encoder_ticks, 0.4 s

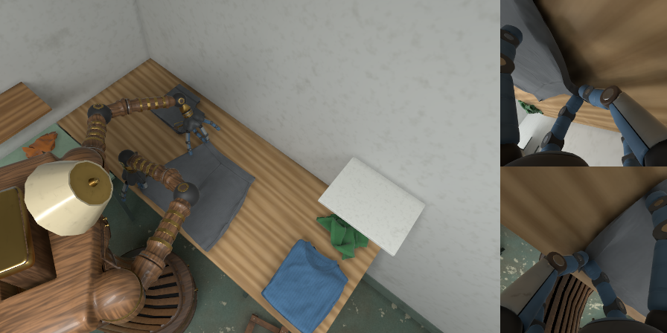R joints -39 82 -106 82 -96 73 8, 219 427 819, 0 0 -100, 43 -91 0, 0, tips 0 -3 178, 117 0 177, 0 14 176, -116 0 177. L joints 84 75 -102 81 -66 63 102, 641 549 837, 26 -55 -79, -33 72 -61, 0, tips 0 3 178, 116 0 177, -1 -15 176, -116 0 177. Torso joints 322. Base. Camera 321 -536 2520, 25 42 -87, 90 -42 6
1601,2986,840,2980,959,2876,2139,0,0,-3,178,117,0,177,0,14,176,-116,0,177,3003,2899,888,2973,1295,2769,3207,0,0,3,178,116,0,177,-1,-15,176,-116,0,177,322,0,0,2048

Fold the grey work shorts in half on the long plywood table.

1648,3026,869,3060,971,2881,2163,0,0,25,155,116,0,177,0,-23,148,-116,0,177,2994,2961,881,3032,1274,2761,3289,0,0,-26,155,116,0,177,0,23,147,-115,0,177,322,0,0,2048
